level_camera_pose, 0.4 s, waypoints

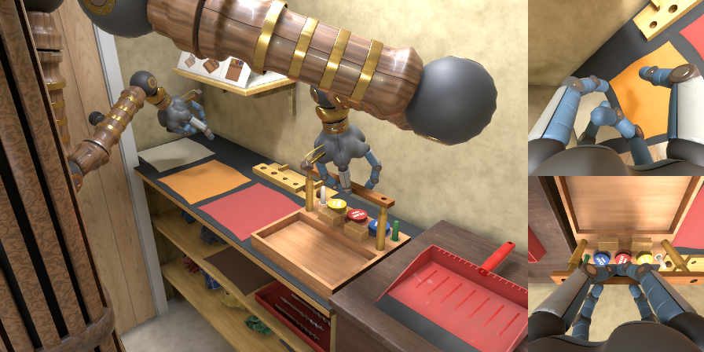R 184 540 975, 20 96 17, 8 -19 98, 44, tips 0 -9 178, 11 2 179, -1 54 181, -52 1 181. L -267 559 1464, 44 77 47, 74 -1 -68, 77, tips 0 67 179, 32 0 179, 0 -30 179, 26 0 114. Base. Camera 1531, -2 46 89, 100 5 0
R546635494520596517508481598044t500500500i500500500m500500500r500500500 L433640616544577547574499432077t500500500i500500500m500500500r500500500 B500500500

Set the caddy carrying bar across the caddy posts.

R546636494520596517507481598029t500504498i493498496m503497499r503497500 Lm500499500
